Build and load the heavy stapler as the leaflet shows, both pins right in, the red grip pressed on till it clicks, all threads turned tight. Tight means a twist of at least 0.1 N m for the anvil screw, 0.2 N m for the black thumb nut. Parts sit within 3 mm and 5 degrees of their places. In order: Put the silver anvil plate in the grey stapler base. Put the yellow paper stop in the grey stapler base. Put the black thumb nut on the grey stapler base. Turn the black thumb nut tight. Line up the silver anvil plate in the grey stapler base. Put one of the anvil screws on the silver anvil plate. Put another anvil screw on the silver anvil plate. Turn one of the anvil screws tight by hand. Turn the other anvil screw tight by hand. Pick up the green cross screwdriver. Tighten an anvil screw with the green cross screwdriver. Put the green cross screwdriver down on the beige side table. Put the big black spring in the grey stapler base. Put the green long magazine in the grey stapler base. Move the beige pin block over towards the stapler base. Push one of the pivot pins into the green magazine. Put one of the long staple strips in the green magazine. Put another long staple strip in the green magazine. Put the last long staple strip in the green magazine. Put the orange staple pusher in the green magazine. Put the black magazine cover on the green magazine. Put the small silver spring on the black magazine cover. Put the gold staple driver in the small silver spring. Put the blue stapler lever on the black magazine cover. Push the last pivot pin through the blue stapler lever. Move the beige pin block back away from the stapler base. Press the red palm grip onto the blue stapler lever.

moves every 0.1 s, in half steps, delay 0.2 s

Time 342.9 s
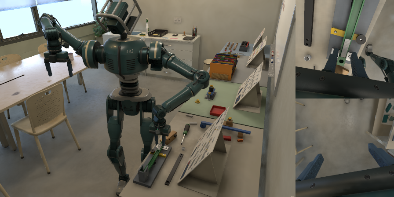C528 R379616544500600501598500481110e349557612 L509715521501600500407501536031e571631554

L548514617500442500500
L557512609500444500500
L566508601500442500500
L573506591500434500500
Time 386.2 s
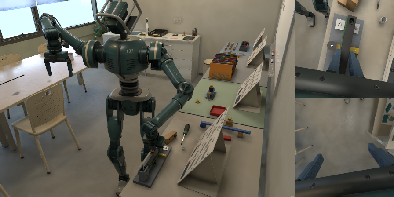C528 R379616544500600501598500481110e349556612 L505717509516592536591500458020e545643540

hold
hold
hold
hold
L502500501502500501500
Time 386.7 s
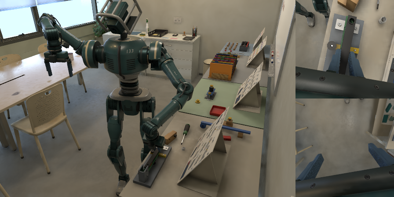C528 R379616544500600501598500481110e349556612 L505717509517592537591500458020e545643540

hold
L502502501503498499500
L502504501
L502506501
hold
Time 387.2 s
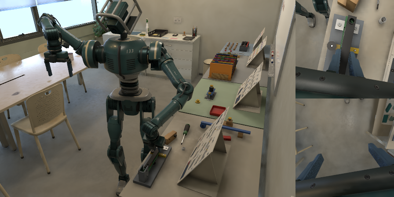C528 R379616544500600501598500481110e349556612 L505717509516591537591501458020e545643540

L502500501
hold
hold
L500500500500500500500
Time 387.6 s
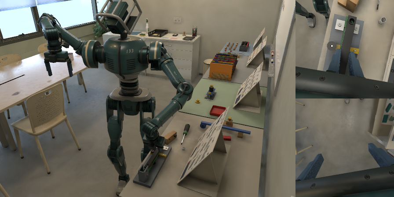C528 R379616544500600501598500481110e349556612 L505717509516591538591501458020e545643540

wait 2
L502502501
L502504501
L502506501
L501506498503498499500
L501504498
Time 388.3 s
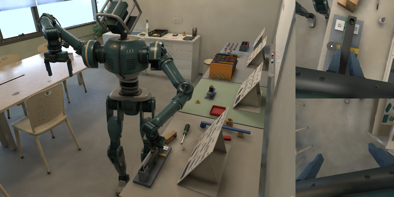C528 R379616544500600501598500481110e349556612 L505717509516591538591501458020e545643540

hold
L502504501
hold
L501506498
